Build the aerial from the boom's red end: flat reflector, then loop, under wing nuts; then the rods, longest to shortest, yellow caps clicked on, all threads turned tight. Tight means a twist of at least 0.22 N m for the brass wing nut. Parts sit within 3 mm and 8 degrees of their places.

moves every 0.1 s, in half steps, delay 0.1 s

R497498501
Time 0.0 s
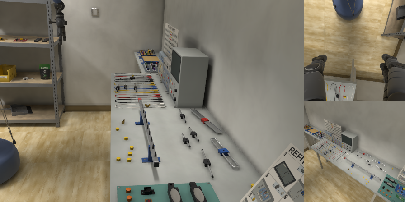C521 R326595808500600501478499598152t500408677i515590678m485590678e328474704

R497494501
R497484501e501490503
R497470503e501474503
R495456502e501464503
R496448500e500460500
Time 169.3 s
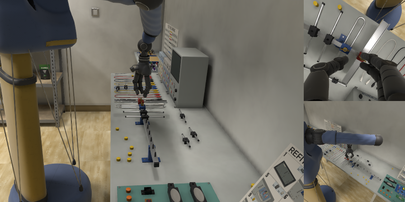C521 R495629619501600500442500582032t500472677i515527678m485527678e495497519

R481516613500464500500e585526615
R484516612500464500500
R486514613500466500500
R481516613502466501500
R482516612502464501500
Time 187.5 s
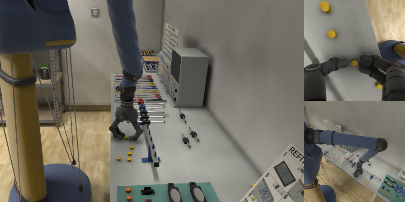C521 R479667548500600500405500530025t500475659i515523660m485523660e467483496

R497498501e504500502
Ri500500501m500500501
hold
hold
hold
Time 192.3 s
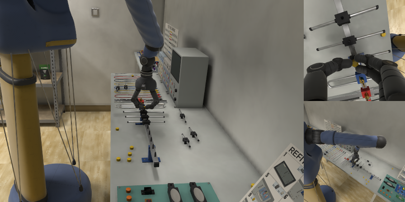C521 R500641587500600500402500522004t500484658i515508659m485514661e478486504

R497506501
R497506501
R497508501i500499500m500494497
R498508499
R498494499
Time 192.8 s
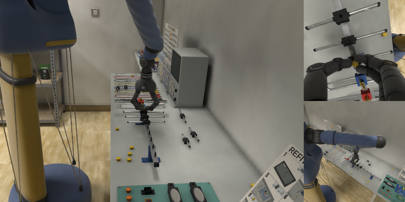C521 R499643587500600500402500522004t500484658i515508659m485514661e480487505

hold
hold
hold
hold
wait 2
R496500498
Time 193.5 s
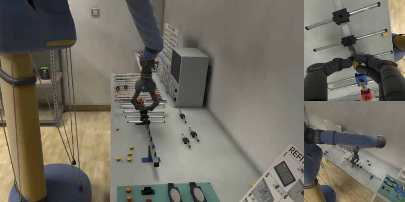C521 R499643587500600500402500522004t500484658i515508659m485514661e480487505

R495506496
R497508497
R496508498
R497496501
hold
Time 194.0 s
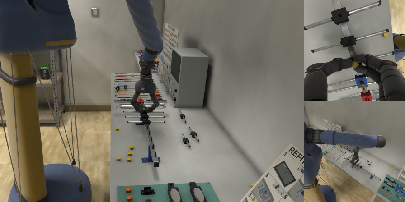C521 R499644586500600500402500522004t500484658i515508659m485513659e480488505

R496496498
hold
hold
hold
Rt500502499m500497498
R496498500t500501500m500499500
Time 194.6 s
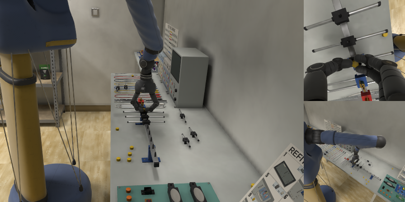C521 R499644586500600500402500522004t500484658i515508659m485513660e480487505

Rt500499500i500501500m500501500
Rt500497500i500503500m500502500
Rt500496500i500505500m500503500
R496494500t500494500i500508500m500505499
R496484500i500510501m500506500
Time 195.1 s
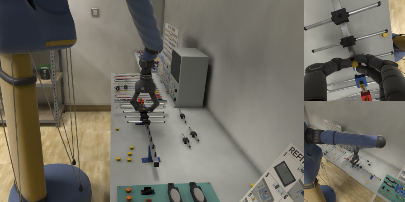C521 R499644586500600500402500522009t500481659i515511659m485516660e480487505

R496474500t500499500m500504500
R492474503
R488478504
R481488505
R475496507
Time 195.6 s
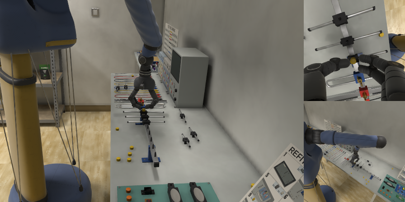C521 R498639586500600500402500522020t500478659i515520660m485521660e478485503

R479504504
R488510502
R496514500
R497516501
R496514500
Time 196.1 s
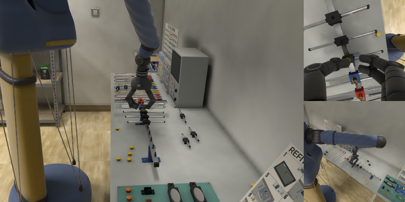C521 R494641587500600500402500522019t500478658i515520660m485521660e479486504

R496514500
R496514500t500498504
Rt500498505
Rt500498506
Rt500497507
R493508501t500499505i500499500m500499500
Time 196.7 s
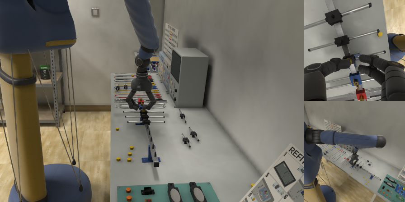C521 R495642587501600500402501522018t500479655i515520660m485521660e479486504

R492496503t500498503i500498499
R492478508t500501501i500496498m500497499
R492458529499498502500t500504499i500495498m500495498
R491446559500494500500t500500501i500501500m500500501
R486460592500490500500t500499501m500502501
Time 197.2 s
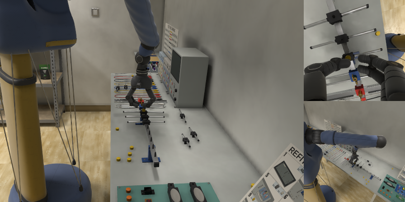C521 R494638590500600500402500521014t500480657i515517659m485518659e479486504

R487482611499486502500i500503501
R487500622497480501500m500501500
R487510620498476499500
R485512621500472500500e581564598
R483510621500468500500
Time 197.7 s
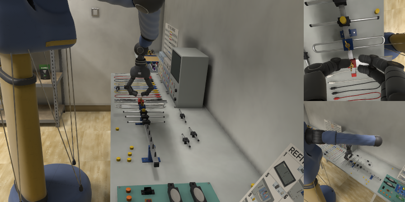C521 R491634619500600500400500506017t500479658i515519660m485520660e498502522

R485508621500466500500
R484510619500464500500
R483512621500464500500
R484512619500466500500
R485510619501466498500e540540623
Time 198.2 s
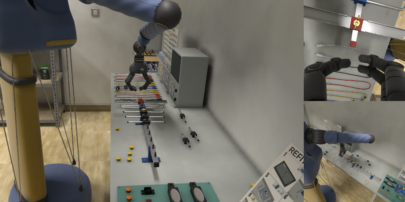C521 R487637653500600500404500473017t500479658i515519660m485520660e517519556

R485510619501464498500e536530623
R484510619500464500500
R484510619500466500500
R485510619503466499500
R484510617503466499500
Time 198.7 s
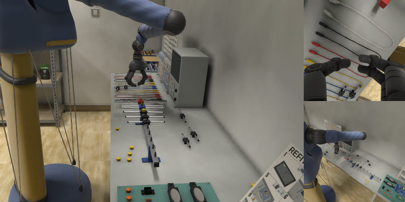C521 R484641686500600499418500443017t500479658i515519660m485520660e526529593

R484510619500464500500
R483512621500464500500e497516618
R485512619503466499500e493508612
R486510618503466499500e489504610
R483508616503466499500e493466622
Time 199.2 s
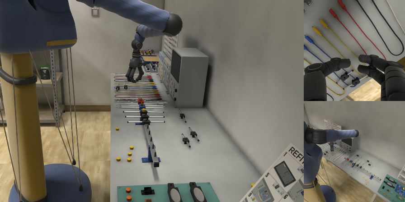C521 R480645720500600500442499418017t500479658i515519660m485520660e526534627

R483508614503468499500e494424636
R487508616501466498500e483428636
R487510616500464500500e471466618
R486510618502466501500e462496603
R486510618503466499500e455506598
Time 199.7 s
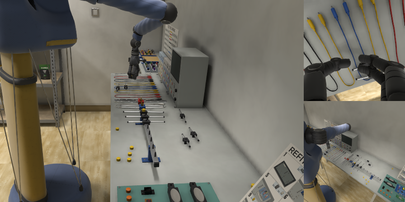C521 R477648752500600499472499404017t500479658i515519660m485520660e521522664

R484510619503468499500e448506600
R484510617503472499500e444502600
R484510619503474499500
R484510619503480499500
R485510619503486499500
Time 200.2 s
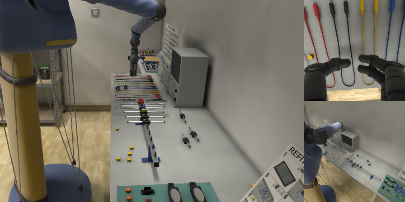C521 R474652785500600499502499400017t500479658i515519660m485520660e506522693

R486510618503490499500
R485514615503494499500
R485516604
R488522575
R494524541
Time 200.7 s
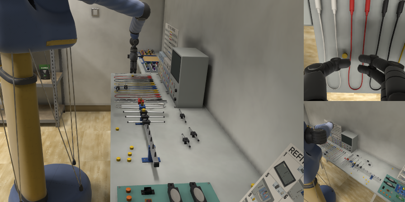C521 R470656818499600500511500401017t500479658i515519660m485520660e481525719

R498518514
hold
R497498497501500498500
hold
R496498498
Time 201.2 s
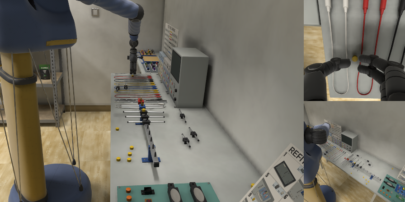C521 R470660823500600500511500401017t500479658i515519660m485520660e474528724

R500504500
R502506501
R500508500
R498508499
R498508499
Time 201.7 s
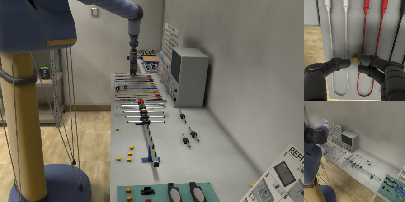C521 R470661824500600500511500401017t500479658i515519660m485520660e473529725

R498506499
R499506497
R499506497
R498508499
R496508498
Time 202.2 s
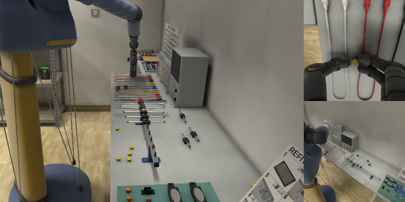C521 R470664824500600500510500401017t500479658i515519660m485520660e471531725

R496506498
R498506499
R498508499
R498496499
R496496498
